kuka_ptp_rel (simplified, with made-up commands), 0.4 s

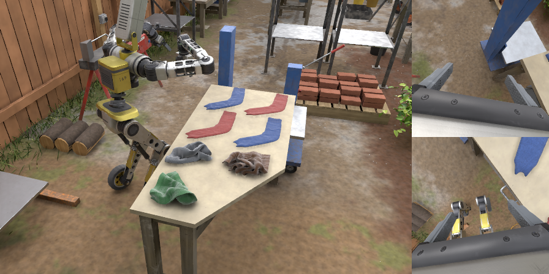R joints 98 46 -78 123 -75 101 -101, 340 -151 963, 0 0 -100, 0 -100 0, 110. L joints 98 53 -75 130 69 -94 74, 442 178 1018, 64 0 -76, 0 -100 0, 110. Torso joints 320. Base. Camera -964 -1655 1803, 59 59 -56, 71 -70 1

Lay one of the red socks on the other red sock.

R: PTP_REL {A1 0.05, A2 0.27, A3 0.11, A4 0.34, A5 0.11, A6 0.02, A7 0.08}
L: PTP_REL {A1 0.09, A2 0.00, A3 0.06, A4 0.17, A5 0.06, A6 -0.12, A7 0.13}
SET_base({forward 54.2, left -7.2, turn_left -14.38})
